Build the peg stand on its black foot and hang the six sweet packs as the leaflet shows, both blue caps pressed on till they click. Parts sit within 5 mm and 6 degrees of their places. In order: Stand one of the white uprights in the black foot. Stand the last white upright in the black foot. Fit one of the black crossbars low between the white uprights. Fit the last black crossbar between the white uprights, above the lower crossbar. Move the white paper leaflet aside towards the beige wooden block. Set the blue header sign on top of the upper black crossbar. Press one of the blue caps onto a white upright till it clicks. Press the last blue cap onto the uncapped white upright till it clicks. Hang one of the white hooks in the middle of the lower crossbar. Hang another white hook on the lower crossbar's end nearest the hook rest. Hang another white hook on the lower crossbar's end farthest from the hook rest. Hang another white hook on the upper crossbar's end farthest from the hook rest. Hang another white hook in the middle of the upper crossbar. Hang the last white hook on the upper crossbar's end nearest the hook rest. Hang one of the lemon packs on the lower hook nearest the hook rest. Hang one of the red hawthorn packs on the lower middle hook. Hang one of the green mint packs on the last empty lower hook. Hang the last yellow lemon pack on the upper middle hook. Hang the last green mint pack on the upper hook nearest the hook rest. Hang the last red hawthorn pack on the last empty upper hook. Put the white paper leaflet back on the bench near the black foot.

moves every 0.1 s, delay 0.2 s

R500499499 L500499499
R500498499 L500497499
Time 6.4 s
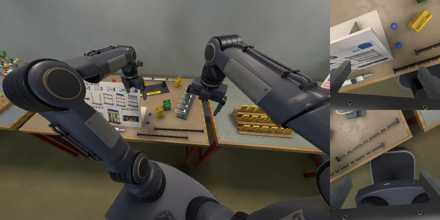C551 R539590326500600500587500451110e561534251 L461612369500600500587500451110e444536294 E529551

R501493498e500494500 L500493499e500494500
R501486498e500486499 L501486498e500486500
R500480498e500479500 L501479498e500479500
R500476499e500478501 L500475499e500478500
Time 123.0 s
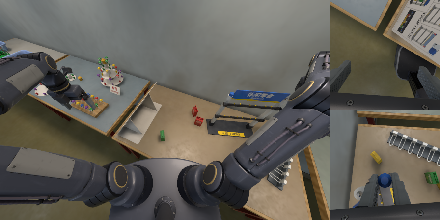C555 R676607340543589489476500403021e594549291 L399610333500600500600500500110e421534259 E500554

R495511521
R497504507500498499500
hold
hold
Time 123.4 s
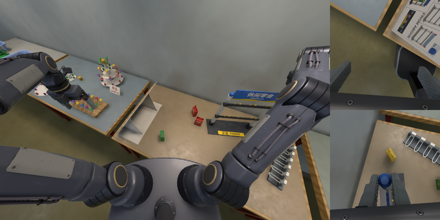C555 R675609353547588495489500401021e595555298 L399610332500600500600500500110e421534259 E500554

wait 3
R500499498
hold
R499499498
hold
hold
R498501499
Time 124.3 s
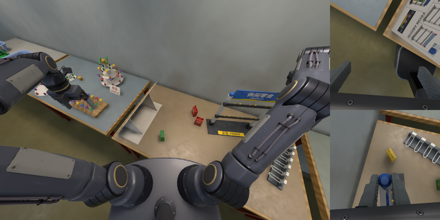C555 R675609353547588495490500401021e595555298 L399610332500600500600500500110e421534259 E500554

R497503498
R495506498
R494508498501501499500
R496509499
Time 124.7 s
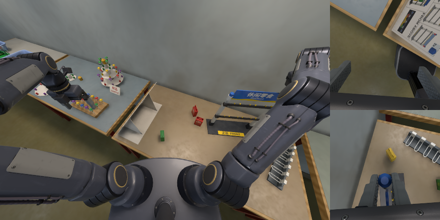C555 R674610353547588495490500401021e594554298 L399610332500600500600500500110e421534259 E500554

R498509499
R500509499
R500509499
R500508499
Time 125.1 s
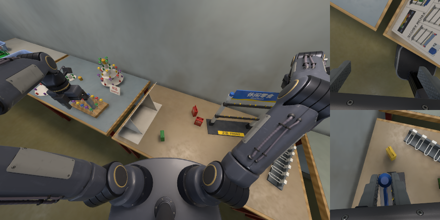C555 R673614353547588495489501401021e593553297 L399610332500600500600500500110e421534259 E500554

R500508498
R500510498
R501512499
R500512499499500502500
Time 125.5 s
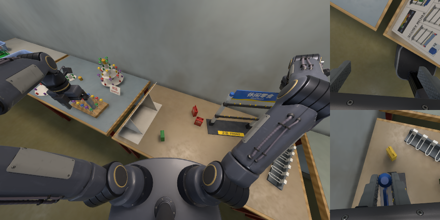C555 R673616353548587496489501401021e594553298 L399610333500600500600500500110e422534259 E500554

R500512499
hold
hold
R500510499
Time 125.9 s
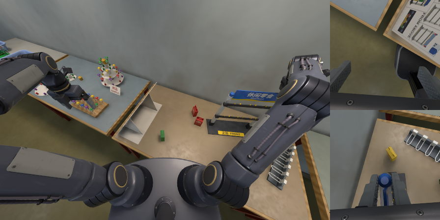C555 R674616353549587496489501401021e594554298 L399610333500600500600500500110e422534260 E500554

R500508499
R500504499
R500500499
R499497498
R499495498
hold
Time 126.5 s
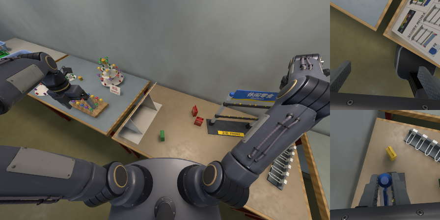C555 R673616353548588495489500401021e593554298 L399610333500600500600500500110e421534259 E500554

R499495499
hold
R499497499
hold
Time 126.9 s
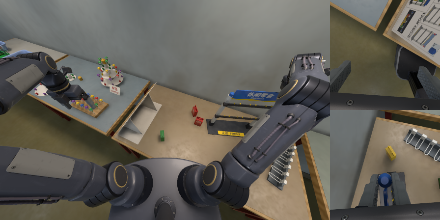C555 R673615353547588495489500401021e593553297 L399610332500600500600500500110e421534259 E500554

hold
R499499499
R499501499
R499502498
R499501498500500500519
hold
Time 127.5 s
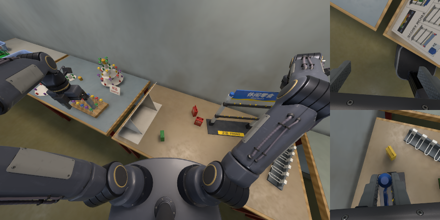C555 R673616353547588495489500401021e593554298 L399610332500600500600500500110e421534259 E500554

hold
hold
hold
hold
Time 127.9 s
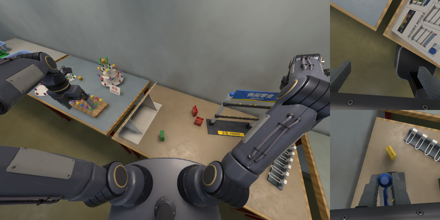C555 R673616353547588495489500401028e593553298 L399610332500600500600500500110e421534259 E500554

R498497499
R495491500
R491482500
R486472499500501500500
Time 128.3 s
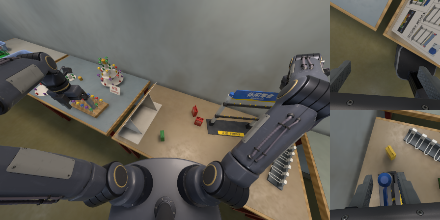C555 R673616353547588495489500401040e593553298 L399610332500600500600500500110e421534259 E500554

R485465491500508500504
R489463477500518500500e496493494
R496476462499522500500e497491489
R501499450499518499500e497486480
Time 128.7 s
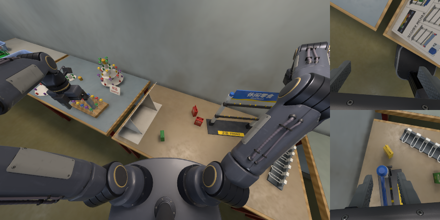C555 R667604351547588492482500402040e590550296 L399610332500600500600500500110e421534259 E500554

R503519444499514499500e496483473
R503529441499511499500
R504531441499510499500
R504533441499509499500
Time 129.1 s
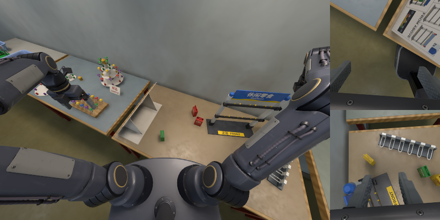C555 R668605331544587479458500409044e589545288 L399610332500600500600500500110e421535259 E500554

R504533442499510499500
R504534445499510499500
R506536452500508499500
R507541456500508499500
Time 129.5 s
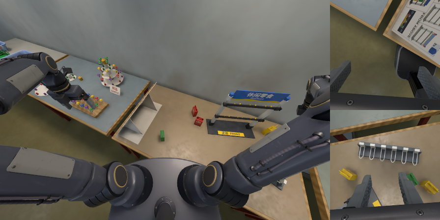C555 R669619307542586472446499416044e588540278 L399610333500600500600500500110e421534259 E500554

R509544464499507499500
R510546473499506499500
R513552480500505499500
R514555488500504500500
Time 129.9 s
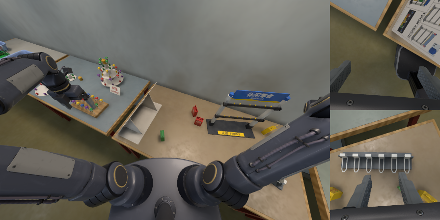C555 R673636291540585467437499422044e591542279 L399610333500600500600500500110e421534260 E500554

R516558494500503500500
R517559499500502499500
R517561501500502499500
R516558503500502499500e527547520
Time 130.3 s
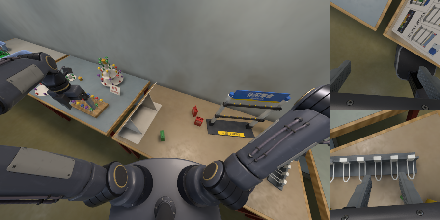C555 R679660286538585464433499426044e600554290 L399610333500600500600500500110e421534259 E500554

R514548502500502499500
R510534501
R505518501
R501506501
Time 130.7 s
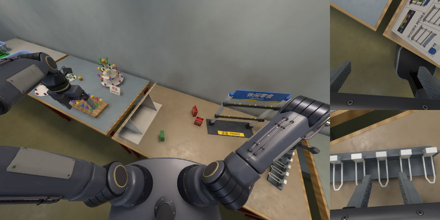C555 R686683287538585462430499428044e611573299 L399610333500600500600500500110e421534259 E500554

hold
hold
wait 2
R502505497501500500500
R506512494501500500495
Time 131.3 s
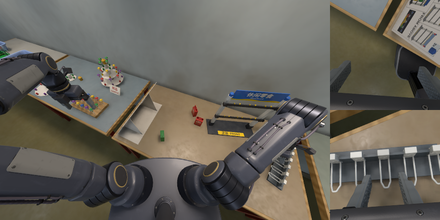C555 R686686288538585463431500428044e613577300 L399610333500600500600500500110e421534259 E500554

R509519490
R510521489500500500495
R510523488
R510521490501500500494
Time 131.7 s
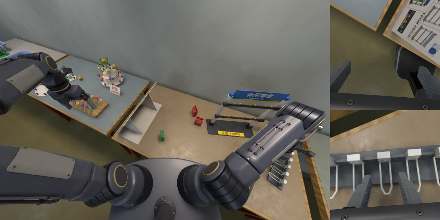C555 R689691285538585463430500428044e616581300 L399610333500600500600500500110e421534259 E500554

R507516493
R504509495
R501503497
hold
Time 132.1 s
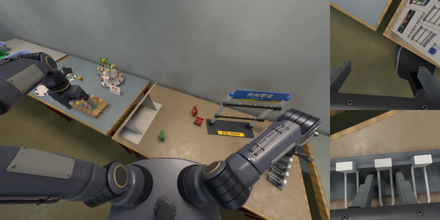C555 R693700282538585464430500428034e620589298 L399610333500600500600500500110e421534259 E500554

hold
R500499500500500500495
hold
R499499499500500500495
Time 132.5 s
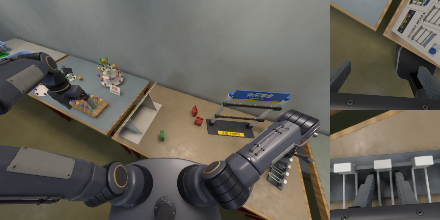C555 R693700281538585464430500428029e621590298 L399610333500600500600500500110e421534259 E500554

R499499499
R500499499500500499495
hold
R499499499500500500495
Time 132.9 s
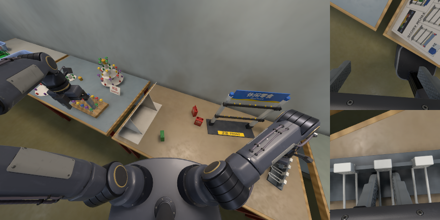C555 R693700281538585464430500428024e621590298 L399610333500600500600500500110e421534259 E500554

R499499499500500500504
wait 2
R500495499
R499489500
R498480501500498501500
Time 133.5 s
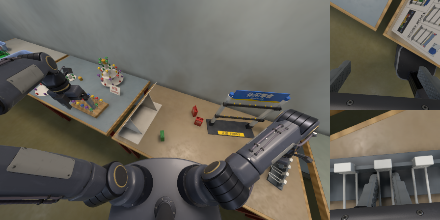C555 R693700281538585464430501428023e620590298 L399610333500600500600500500110e421534259 E500554

R495474505500495502500
R486471516501485505500
R476471526501475509500
R469472533502468511500
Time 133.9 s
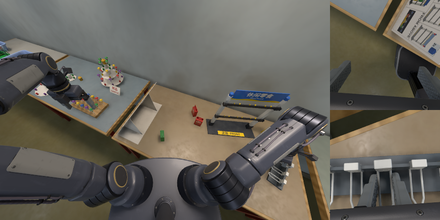C555 R692692283538586466435499424023e619584297 L399610333500600500600500500110e421534259 E500554

R466473537502465512500
R464474538502464511500
R461475539502463510500
R459477539503463508500e491474470
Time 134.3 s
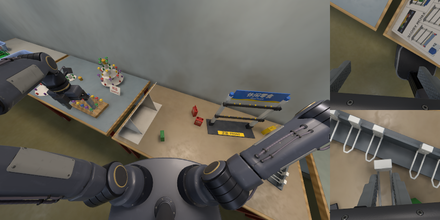C555 R681682295537591483469495405023e614567290 L399610333500600500600500500110e421534259 E500554

R456478540504463506500e491478472
R454479540505462504500
R452480541505462502500
R455482539505463501500
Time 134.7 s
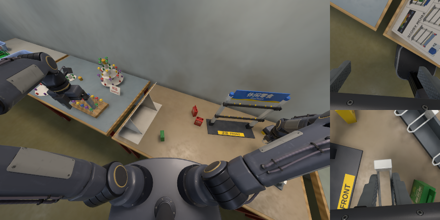C555 R665672312530595504522497402023e609556278 L399610333500600500600500500110e421534259 E500554

R458484539506463500500
R464488538507462498500
R470491537508462496500
R477495536509463494500
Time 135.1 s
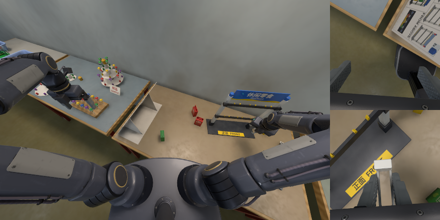C555 R644664331519594527574504433023e606550271 L399610333500600500600500500110e421534259 E500554

R483497532510466493500
R489499524508474494500
R494498515506483496500
R497499507503491498500
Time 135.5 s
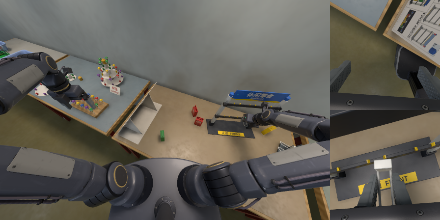C555 R635663345509588546597502478023e612555266 L399610333500600500600500500110e421534259 E500554

R499499501
hold
R499499499500500500500
R500500499
R500502499
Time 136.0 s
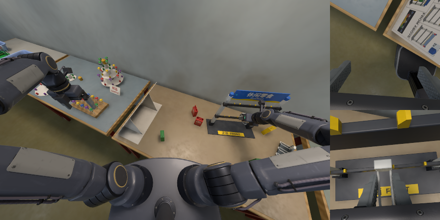C555 R634662348506586550599500489023e615558264 L399610333500600500600500500110e421534259 E500554

R500504499
R499507500500499500500
R499509501
R500509501
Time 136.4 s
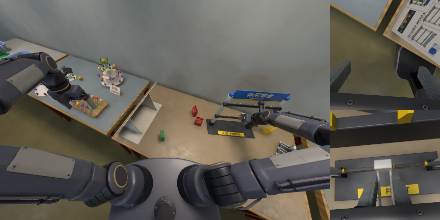C555 R634664348505587550599500489023e616559264 L399610333500600500600500500110e421534259 E500554

R500508500
R500508498
R500509498
R500509498
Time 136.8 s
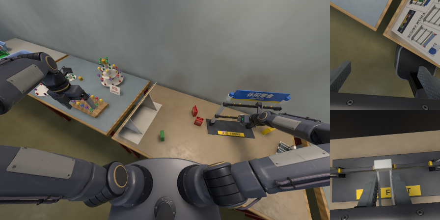C555 R634668349505587550600500490023e618561266 L399610333500600500600500500110e421534259 E500554

R500507499
R499503499
R499500499
hold
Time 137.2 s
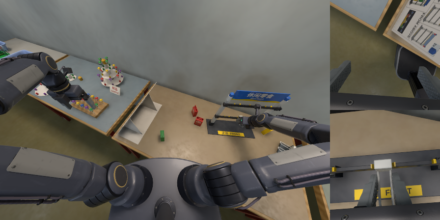C555 R634672349505587550599500490023e619563267 L399610333500600500600500500110e421534259 E500554

hold
hold
R500499499500500500519
hold
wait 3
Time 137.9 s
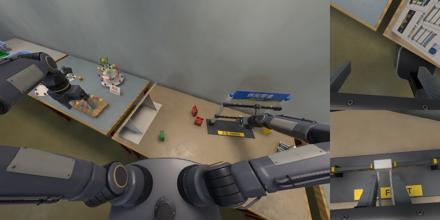C555 R634672349505587550599500490023e619563267 L399610333500600500600500500110e421534259 E500554

hold
hold
R499495497
R499490494
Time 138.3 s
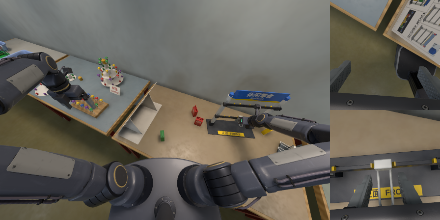C555 R634672349505587550599500490042e619563267 L399610333500600500600500500110e421534259 E500554

R500482487500502500500e494489484
R503476481499505501503
R513479478496513503500
R523490476493524506500
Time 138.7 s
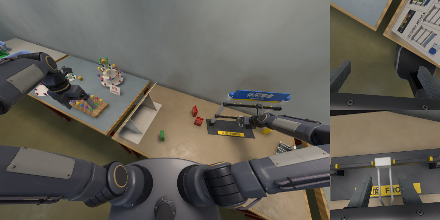C555 R634668346506587550599500489042e618561264 L399610333500600500600500500110e421534259 E500554

R531499475492531507500
R535502474492535506500
R537503473492537504500
R537504473492537503500
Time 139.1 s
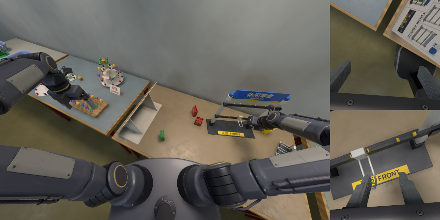C555 R643663337513591540591505460045e612554263 L399610333500600500600500500110e421534259 E500554

R537505472493538502500
R536506472494538500500
R536507472495538498500e502509520
R536508472495538497500
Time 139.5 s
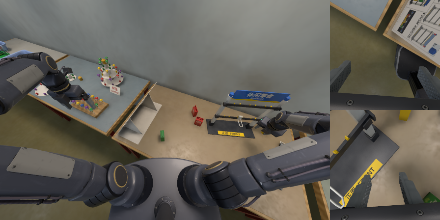C555 R656665327522595522563503423045e609554272 L399610333500600500600500500110e421534259 E500554

R536511472496538495500
R535514473497538493500
R535518473498537491500
R535522472498537490500
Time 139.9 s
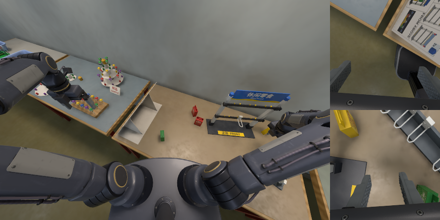C555 R673669315532595498507495400045e611559281 L399610333500600500600500500110e421534259 E500554

R534525473498536489500
R532526475498534488500
R526522479499528489500
R518515485499519492500e509528508
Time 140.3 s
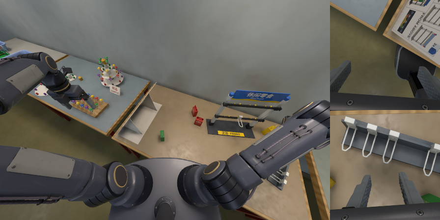C555 R688678304537590476456495411045e615571292 L399610333500600500600500500110e421534259 E500554

R509507491500510495500e506515503
hold
hold
R499499500
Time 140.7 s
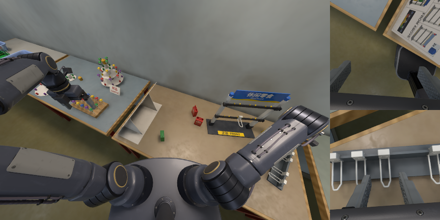C555 R696685297538585463431500428045e619584297 L399610333500600500600500500110e421534259 E500554

hold
R501504498
R504510495500500500495
R507517492
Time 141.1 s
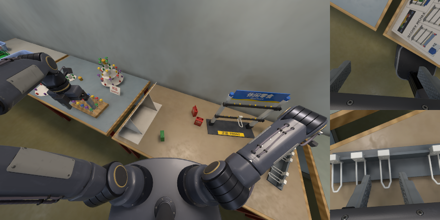C555 R696685298538585463430501428045e618584298 L399611333500600500600500500110e421534259 E500554

R510522490500500500495
R510523489
R510523489500499500495
R508517491500499500494
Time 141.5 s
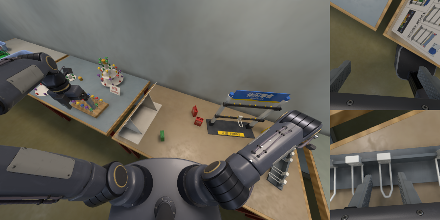C555 R700693294538585463430500428040e621590297 L399610333500600500600500500110e421534259 E500554

R505512494
R502505497
hold
hold
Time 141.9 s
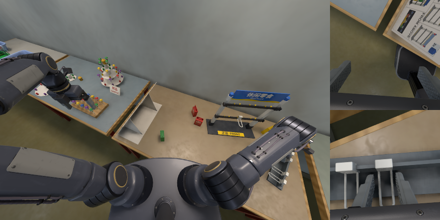C555 R703700292538585463431500428034e624598296 L399610333500600500600500500110e421534259 E500554

R499498499500500500495
hold
R499499499500500500495
hold
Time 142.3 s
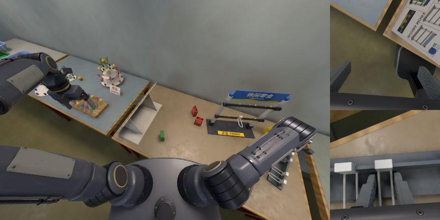C555 R703700291538585463431500428029e624599295 L399610333500600500600500500110e421534259 E500554

R499499499501500500495
hold
R500499499500500500495
R500499499500500500504
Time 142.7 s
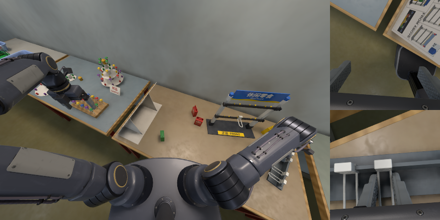C555 R703700291538585464431500428024e624598295 L399610333500600500600500500110e421534259 E500554

hold
hold
R499495499
R499489500
R498480502500498500500
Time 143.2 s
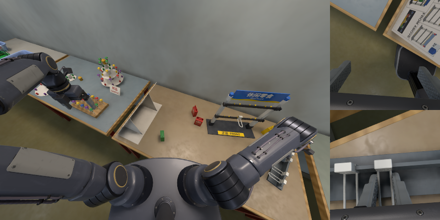C555 R703700291538585464431500428023e625598295 L399610333500600500600500500110e421534259 E500554

R495475505500495502500
R486473515501486505500
R477473524501476509500
R470474531502468511500
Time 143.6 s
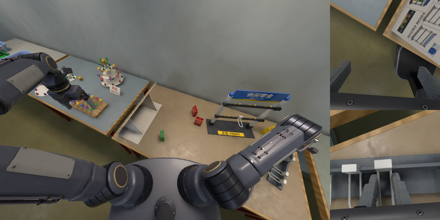C555 R702694292538585465433500426023e623592295 L399610333500600500600500500110e421534259 E500554

R468475533502465512500
R467476533502463511500e493466474
R466476533502463509500e494470472
R466476532503463507500
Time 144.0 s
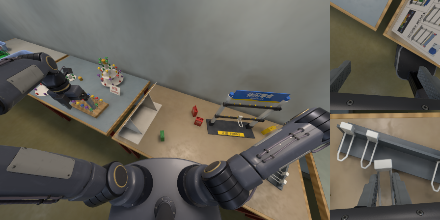C555 R691683304537591482469494405023e619576289 L399611333500600500600500500110e421534259 E500554

R466476531504463506500
R466477530504462504500
R467477530505462502500
R468479530506462501500
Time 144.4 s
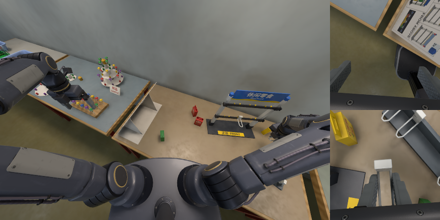C555 R679675316532595501516496401023e616564278 L399610333500600500600500500110e421534259 E500554

R471481530507462500500
R476486528507463498500
R481490527507463496500
R484495527509463494500
